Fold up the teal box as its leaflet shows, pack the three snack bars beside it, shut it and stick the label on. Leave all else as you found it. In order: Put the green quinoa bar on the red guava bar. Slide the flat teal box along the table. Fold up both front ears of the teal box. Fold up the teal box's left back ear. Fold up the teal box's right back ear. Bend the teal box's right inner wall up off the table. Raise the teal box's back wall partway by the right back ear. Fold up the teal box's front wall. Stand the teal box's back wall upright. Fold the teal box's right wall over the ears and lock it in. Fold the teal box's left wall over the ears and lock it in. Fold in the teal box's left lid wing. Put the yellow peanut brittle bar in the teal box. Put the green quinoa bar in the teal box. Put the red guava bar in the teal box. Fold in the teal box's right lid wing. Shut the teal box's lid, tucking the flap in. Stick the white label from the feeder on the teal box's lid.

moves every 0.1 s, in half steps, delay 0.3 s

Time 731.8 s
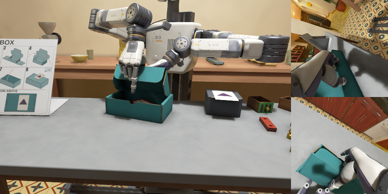C519 R494544417511595530469531410072t515488623i516606624m506543573r490540566l478539559e448491492 L505558441482587454593500464033t515487624i515420625m506457574r490460566l479461559e615513431

hold
R500504503
hold
Li500499500
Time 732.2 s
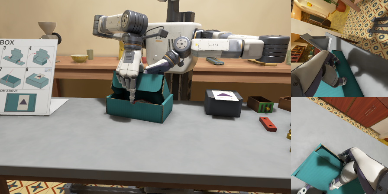C519 R493549415514591540470542414072t515488623i516606624m506544574r490540566l478539559e451495490 L505558441482587454593500464033t515487624i515420625m506457574r490460566l479461559e615513431

Rm500499502
hold
R500504500501500499500m500499501
R498514496511500497500 Lt499500500
R497530492522500494500e538538481
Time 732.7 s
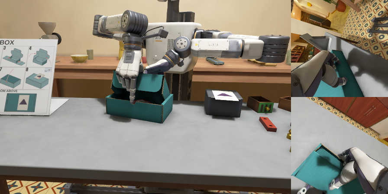C519 R493549415514591539470542414072t515488623i516606624m506544575r490540566l478539559e451495490 L505558441482587454593500464033t516487624i515420625m506457574r490460566l479461559e615513431

R495540487529500489500
R494542486529500489500 Li499499499
R497530492521500492500
R500516497m501500500
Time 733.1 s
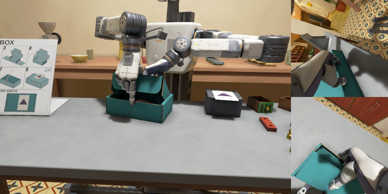C519 R493551415516588546471548417072t515487623i515606624m506543575r490540566l478539559e455498487 L505558441482587454593500464033t515487624i516420625m506457574r490460566l479461559e615513431

Rt500503501m500500499 Li499500500
hold
Rt500504501 Li499500501
R500504500499500501500
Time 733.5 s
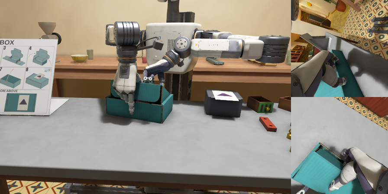C519 R492556413520579558474562426074t515486622i515606624m506543575r490540566l478539559e467504483 L505559441482587454593500464034t515487624i515419625m506457574r490460566l479461559e615514431

R499506499492500503500t500505501
R497508494483500506500
R497504492472500509500t500507502m500499501
R497500492466500512500
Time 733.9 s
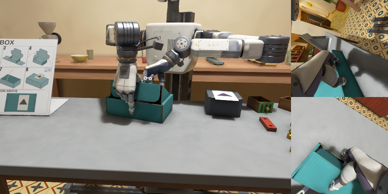C519 R492556413520580557474560424075t515485622i516606624m506544574r490540566l478539559e465504484 L505558441482587454593500464033t515487624i515420626m506457574r490460566l479461559e615514431

R497498494462500514500t500507502
R497502497459502514500t500508502m500499499
R499508499459502514500
R500512500464500512500t500507501m500499498
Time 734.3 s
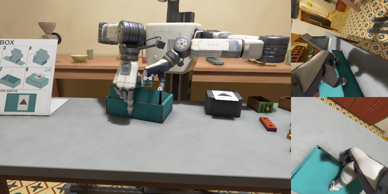C519 R491556411514590542471545415074t515485622i516606624m506544576r490540566l478539559e457502486 L505558441482587454593500464033t515487624i515420626m506457574r490460566l479461559e615514431

R501510501476500508500e474486516
Rm500500499e489492506
Rm500501500 Li501500500
Rt500502501
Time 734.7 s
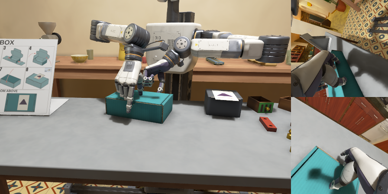C519 R491557410507598519468520407069t515490623i516606624m506543574r490540566l478539559e447500491 L505559440482587454593500464034t515487624i514420626m506457574r490460566l479461559e615514431

hold
Rt501502501
hold
Rt501501500
Rt501501500
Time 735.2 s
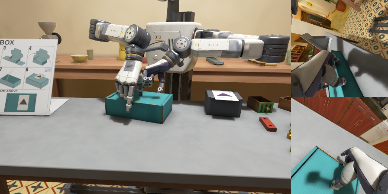C519 R491557410506598517467518407069t515491623i515606624m506544574r490540566l478539559e446499492 L505559440482587454593500464033t515487624i515420626m506457574r490460566l479461559e615513431

hold
hold
hold
hold
hold
hold
hold
Rt502501500
hold
hold
hold
hold
hold
hold
hold
hold
hold
Rt500501500
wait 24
R500504500 L509486503
R500506500 L516470507
R500508500 L519460509
R500510500 L517464508
